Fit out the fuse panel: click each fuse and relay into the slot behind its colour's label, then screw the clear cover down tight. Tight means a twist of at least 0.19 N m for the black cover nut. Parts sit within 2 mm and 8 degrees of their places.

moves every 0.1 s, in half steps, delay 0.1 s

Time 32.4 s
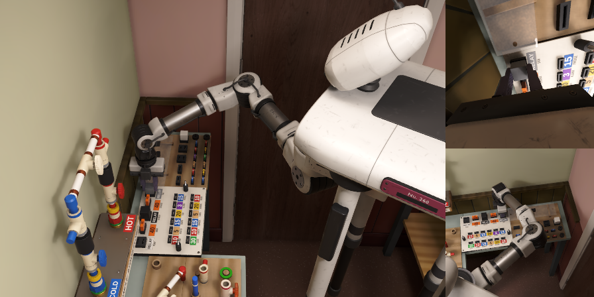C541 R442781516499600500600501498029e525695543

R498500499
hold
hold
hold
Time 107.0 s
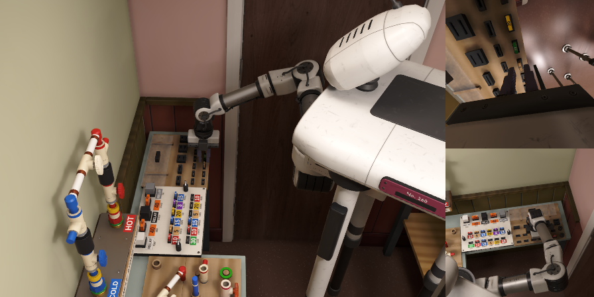C541 R488782553499600500600501498018e573689552

R502522501
hold
R500504500
hold
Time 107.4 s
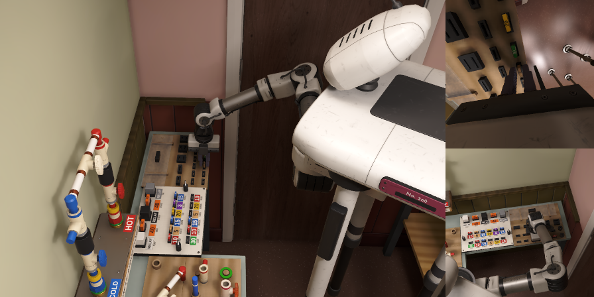C541 R488786553499600500600501498011e572692552

R500500500500500500489
hold
hold
hold
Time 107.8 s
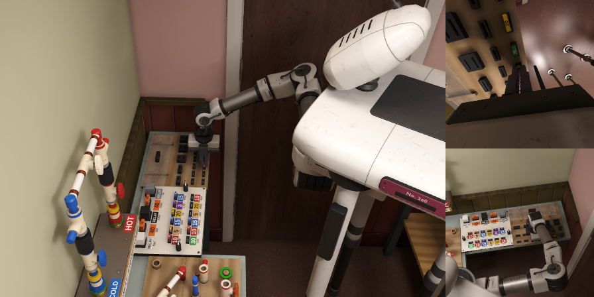C541 R488786553499600500600501498004e572692552

R500494500
R500484500
R498476487
R495472465
R490474437e492488498
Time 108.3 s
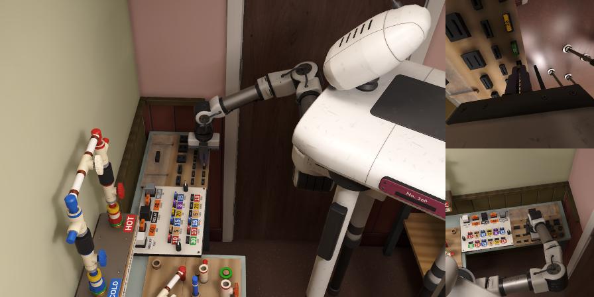C541 R488783552499600500600501498004e572690552

R487478414e479486497
R483484401
R483488396
R484490394498500499500
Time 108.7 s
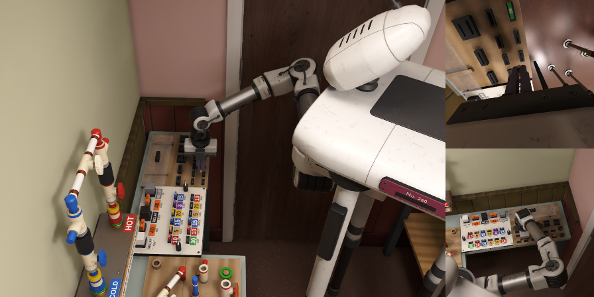C541 R485779536499600500600501498004e569687551

R484492394
R481494395
R481498395
R485502402
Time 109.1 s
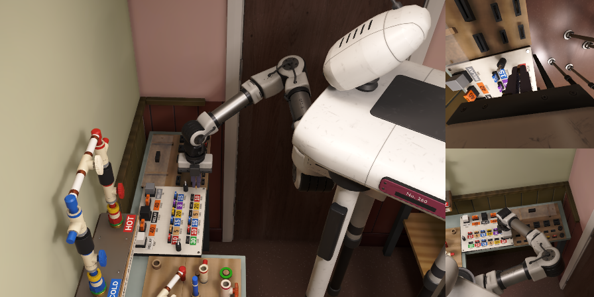C541 R482777514499600500600501498004e558684550

R486508411
R489512430
R493514455
R496512479
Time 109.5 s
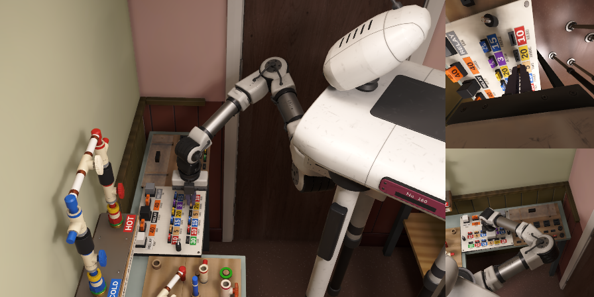C541 R479778496499600500600501498004e545685548

hold
R500502500
hold
hold
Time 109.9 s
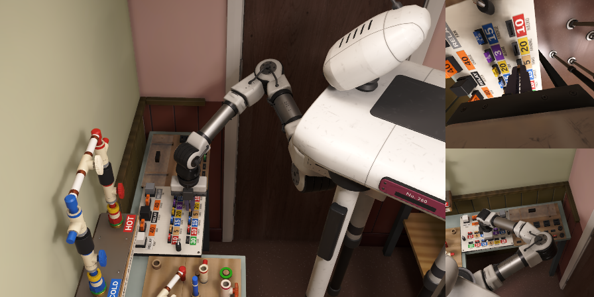C541 R478780493499600499600501498004e542686548

R500508500
R500516500
R499524502
R499526502
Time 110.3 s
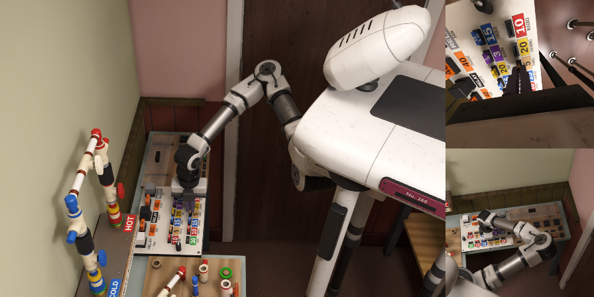C541 R478782493499600499600501498004e542687548

R498532499
R498540499
R500538500
R500536500
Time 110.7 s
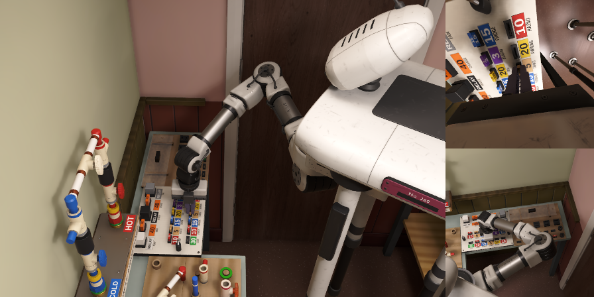C541 R478784493499600500600501498004e541689548

R500520500
R500506500500500500510
R498502499500500500508
R498500499
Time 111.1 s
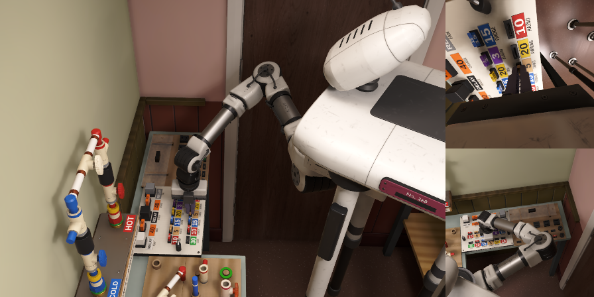C541 R478784493499600500600501498004e541689548

hold
hold
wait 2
R500490500
R501478503
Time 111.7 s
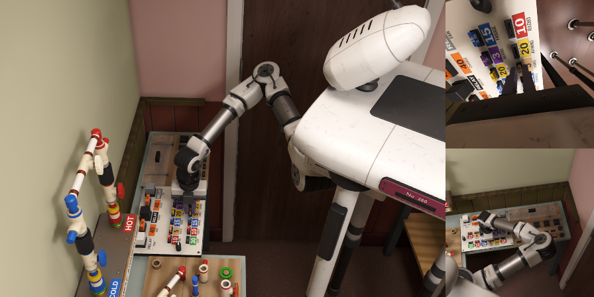C541 R478784493499600500600501498012e541689548

R503472523
R507476545500500500506
R510482575
R514486593
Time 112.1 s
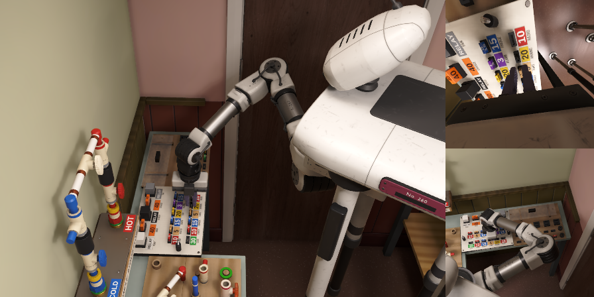C541 R479779499499600500600501498013e546685549

R513490602
R515494603
R515496603
R515498603
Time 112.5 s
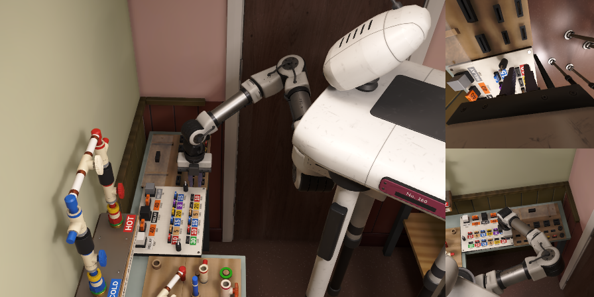C541 R482777520499600499600501498018e560684551

R514500605e544514504
R516502606
R514502605
R515504603
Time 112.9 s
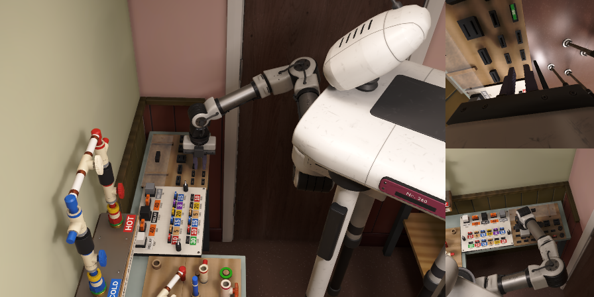C541 R485777542499600499600501498018e569686551

R513510595
R512514580
R508516555
R503516531
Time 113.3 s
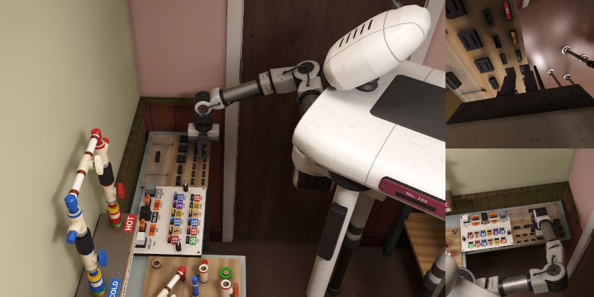C541 R488779560499600499600501498018e573689552

R500510512
hold
R500500500
hold
R500502500
R500514500
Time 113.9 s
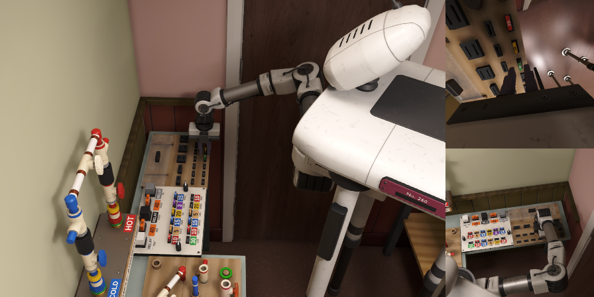C541 R488781563499600500600501498018e573691552

R500526500500500500493
R500528500
R500522500
R500512500
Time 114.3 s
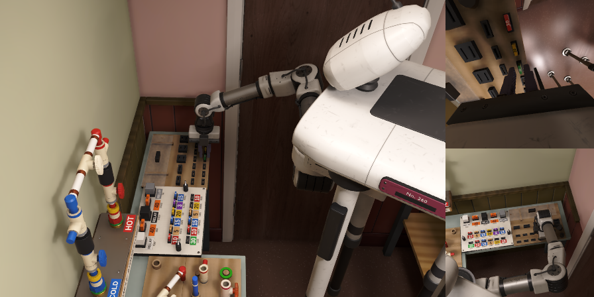C541 R488785563499600500600501498012e573693553

hold
hold
R500500500500500500489
hold
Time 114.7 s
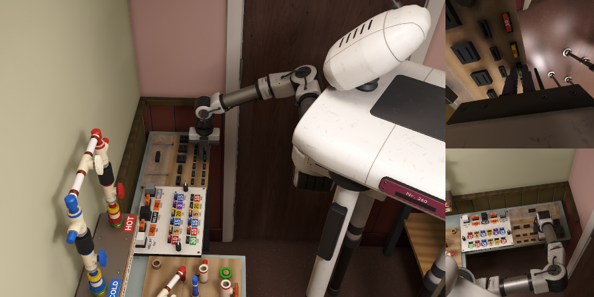C541 R488786563499600500600501498011e572694553

hold
hold
R500498500
R500488500
R498476495
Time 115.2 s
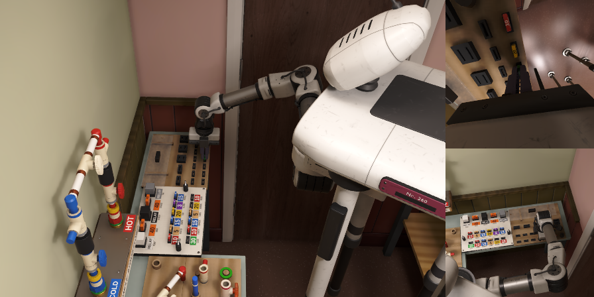C541 R488786563499600500600501498004e572694553

R498472471
R495474444
R492478417
R488480399
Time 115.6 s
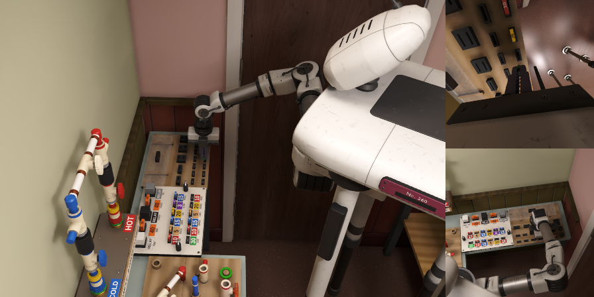C541 R488781555499600500600501498004e573690552

R488482392
R489484390
R489486390
R489488390498500499500e460492498
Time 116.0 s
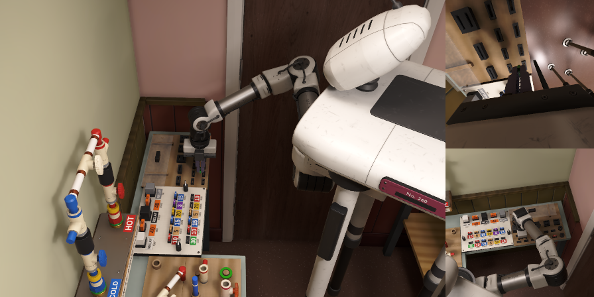C541 R485777533499600500600501498004e569685551

R488490392
R488492392
R488492392
R489494390
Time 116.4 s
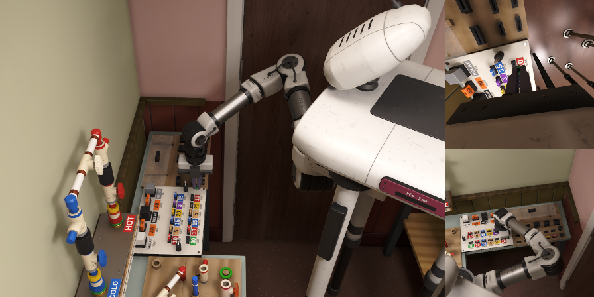C541 R483775510499600500600501498004e559683550

R489496390
R486498391
R486502391
R487506394
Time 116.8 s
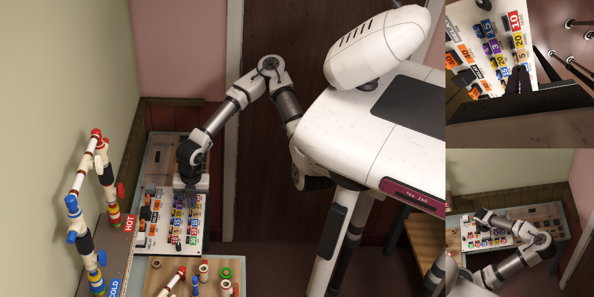C541 R480774487499600500600501498004e543682547

R491514403
R492520417
R493524443
R496522470
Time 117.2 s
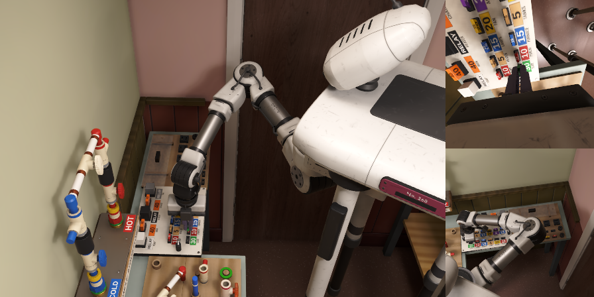C541 R478777468500600499600500498004e525684540

R499514490
hold
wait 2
R501508498
R499518497
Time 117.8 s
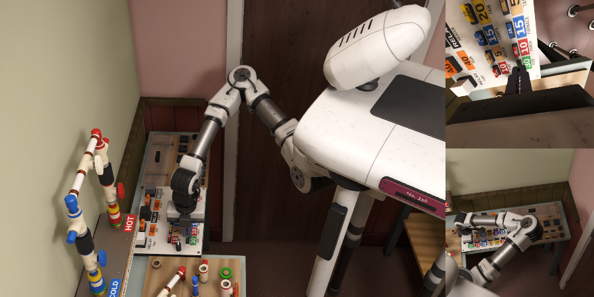C541 R478780466499600499600501498004e521687539

R499524497
R500526500
R500532500
R500540500
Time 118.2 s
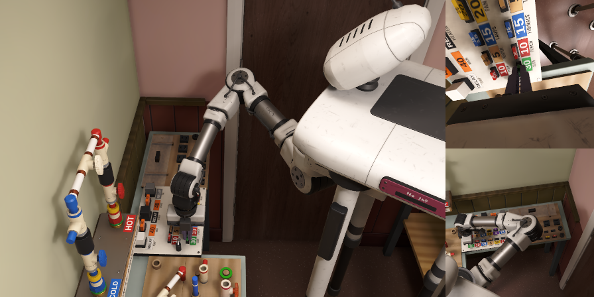C541 R478783465499600499600501498004e520689538

R500536500
R499534502
R499520502
R499504502501500498510
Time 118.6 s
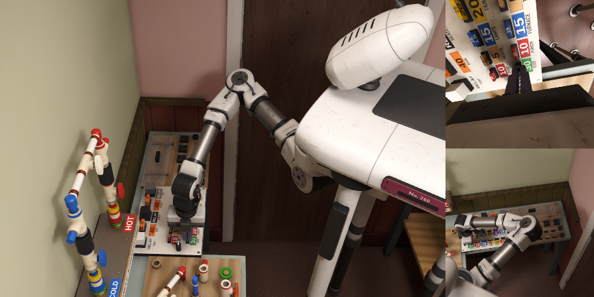C541 R478784465499600499600501498004e519690538

R500500500500500500508
hold
hold
hold
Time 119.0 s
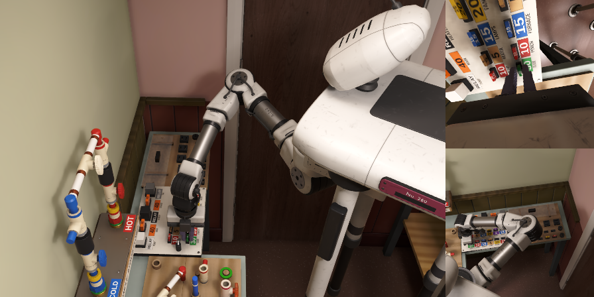C541 R478784465499600499600501498012e519690538

hold
hold
R499488502
R500476504
R503470523
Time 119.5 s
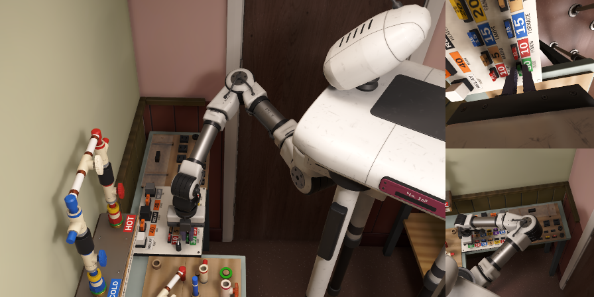C541 R478784465499600499600501498012e520689538

R506472547500500500506
R508476576
R508482594
R511488605
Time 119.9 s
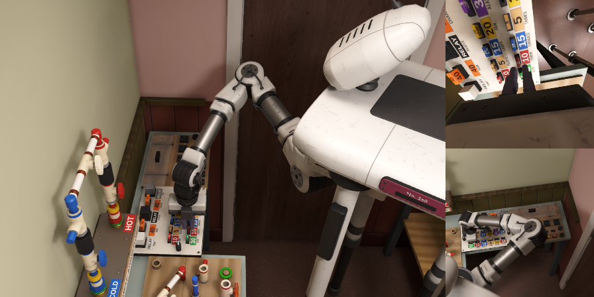C541 R479778474499600499600501498012e529684542

R512492608
R512496608
R509498609
R509498609
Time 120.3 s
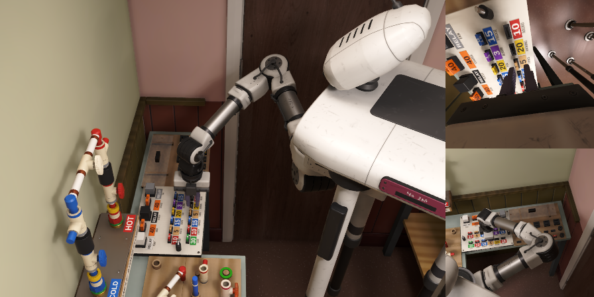C541 R481776497499600499600501498018e548682548

R511498610
R512500608
R512502608e556514507
R509504609
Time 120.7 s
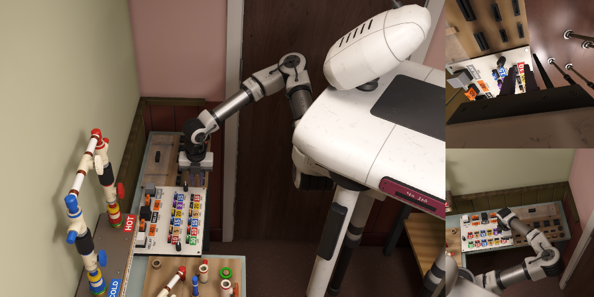C541 R483775519499600499600501498018e562682550

R509504609
R509504609
R511506610
R511508610
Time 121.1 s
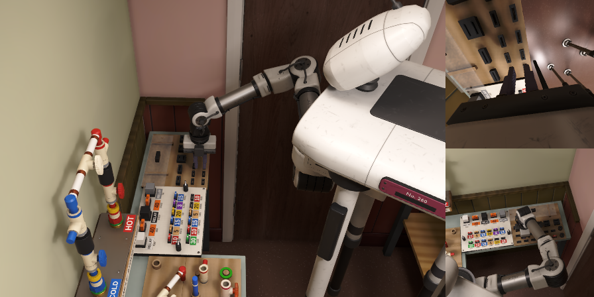C541 R485776542499600499600501498018e570685551

R510510607
R510512600
R508514587
R505516560
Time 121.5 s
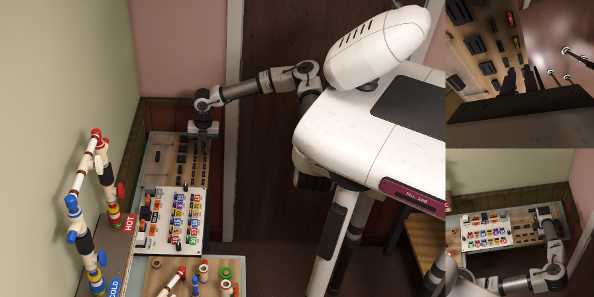C541 R488778564499600499600501498018e573690552

R503514536
R501508514
hold
hold
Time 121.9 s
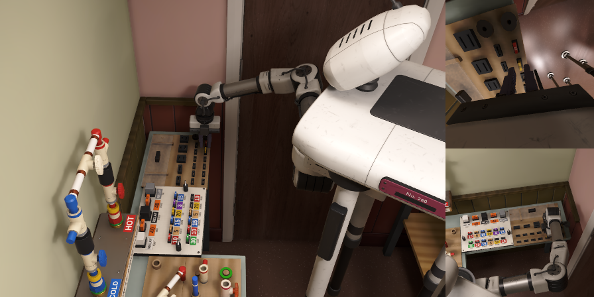C541 R489781573499600499600501498018e572693553

R500500500
R500502500
R500514500
R500528500500500500493
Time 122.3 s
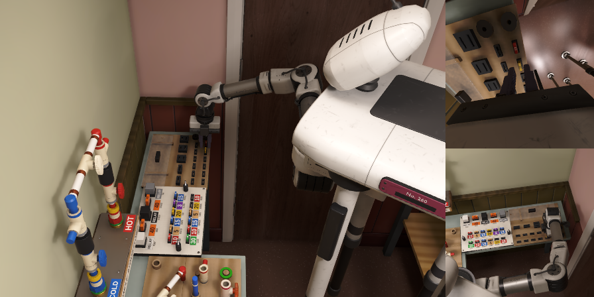C541 R489781573499600499600501498018e572693553

R500530500
R500522500
R500510500
hold
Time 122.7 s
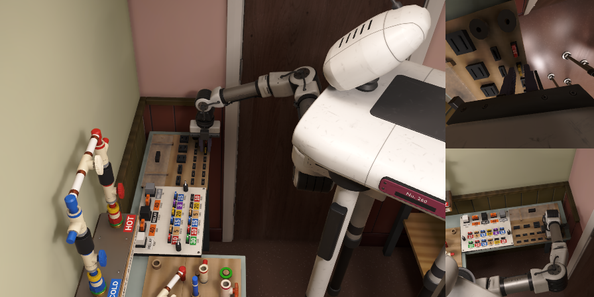C541 R489786573499600499600501498014e572695553

hold
R500500500500500500489
hold
hold
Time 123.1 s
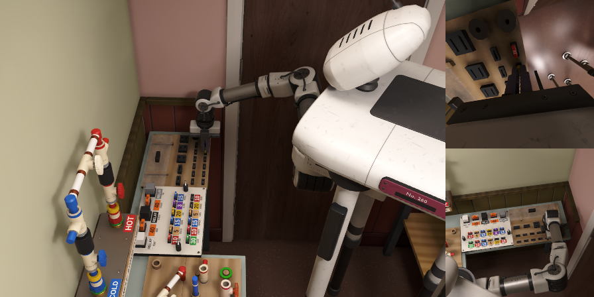C541 R489786573499600499600501498004e572696553

hold
R500494500
R500484500
R498476487
R496474463
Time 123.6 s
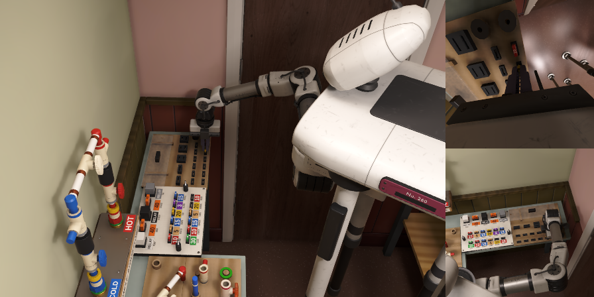C541 R489784573499600499600501498004e572695553

R491476435
R488480412
R486484400
R486488395
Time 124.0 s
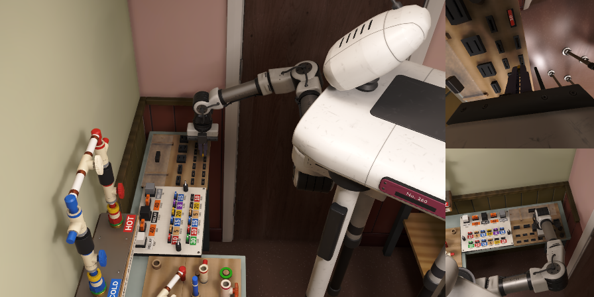C541 R487780559499600500600501498004e572690552

R486490395
R484492394e473490499
R484494394e470494499
R486496395
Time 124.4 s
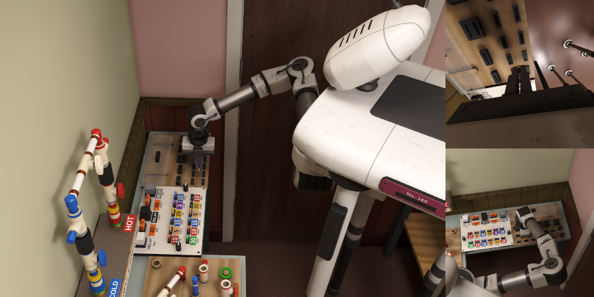C541 R483778537499600500600501498004e568686551

R486498395
R484500394
R486504400
R487508410
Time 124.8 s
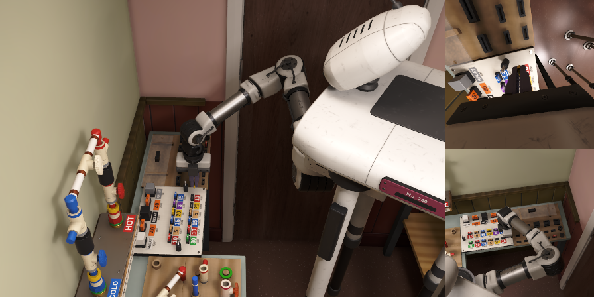C541 R480777515499600500600501498004e559684551

R491510431
R493514455
R497512477
hold
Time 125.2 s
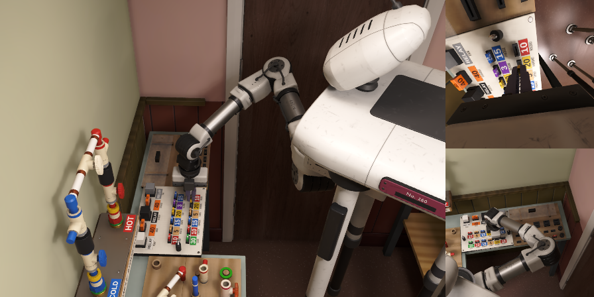C541 R478780502499600500600501498004e549685549

hold
hold
R501508503
R502516505
R501522503
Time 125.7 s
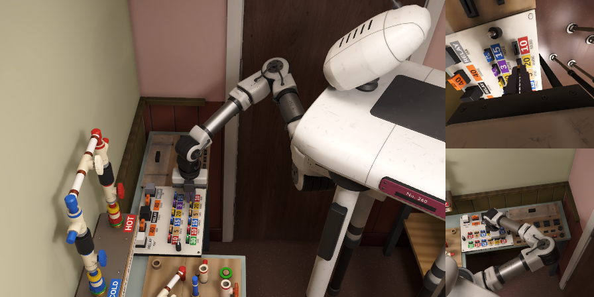C541 R478781502499600500600501498004e548686549

R499526502
R500532500
R500540500
R500538500
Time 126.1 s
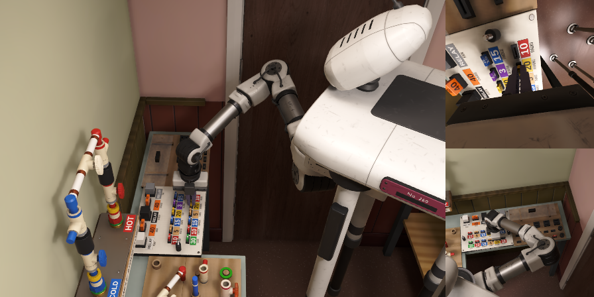C541 R479784502499600500600501498004e547688550

R500536500
R500520500
R500506500499500497510
R500502500498500499508
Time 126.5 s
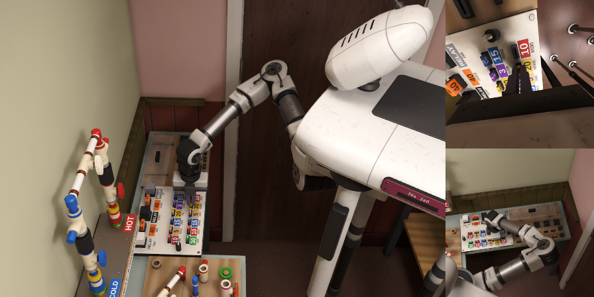C541 R479784502499600500600501498004e547688550

R500500500500500500500
hold
hold
hold
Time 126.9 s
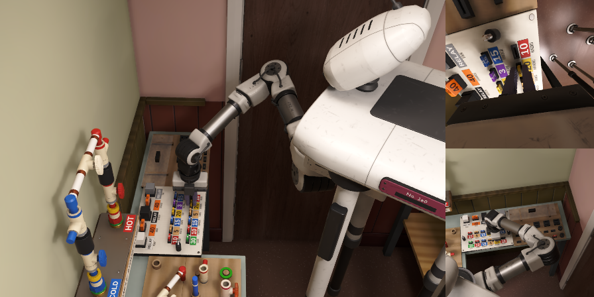C541 R479784502500600500600500498012e547688549

hold
R500488500
R499474502
R502462513500494500500
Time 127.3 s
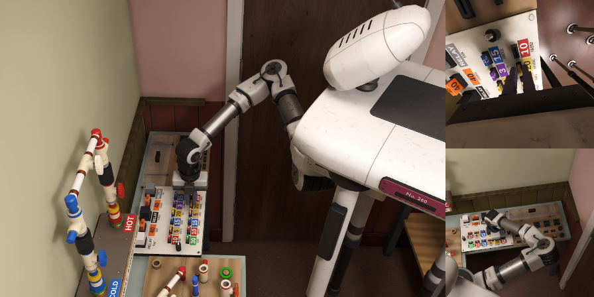C541 R479783502500600499600500498012e547688549

R504456530500484500516
R506458559500470500500
R510464584500460500500
R513474602500452500500
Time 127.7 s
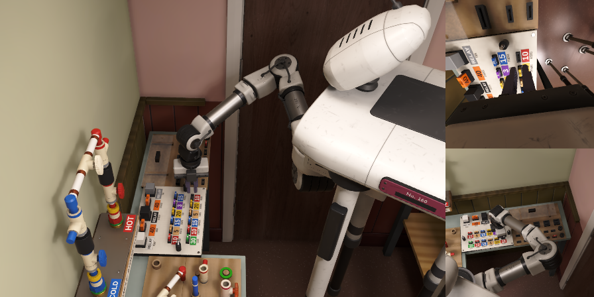C541 R480774511500600499599501513018e553683549

R515484607500448500500
R514494609500446500500
R514498609500444500500
R513502611500442500500
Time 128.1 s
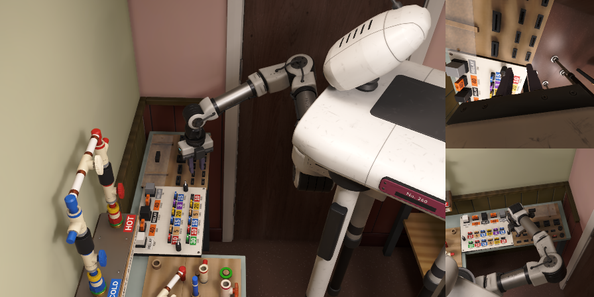C541 R482771533500600499588501548028e566683551

R513506611502440501500
R513510611502440501500
R514512609502440501500
R514516609500442500500
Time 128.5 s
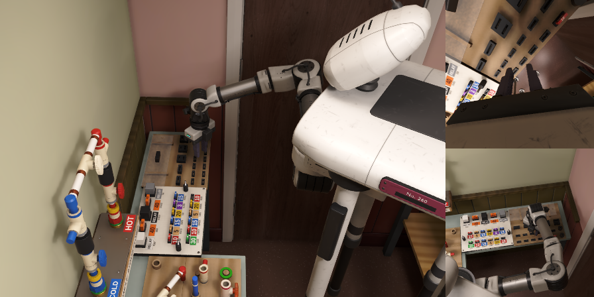C541 R485772556500600499561501579028e572688552

R513520606500444500500
R511526598502446501500
R509528586502448501500
R506526559502452501500
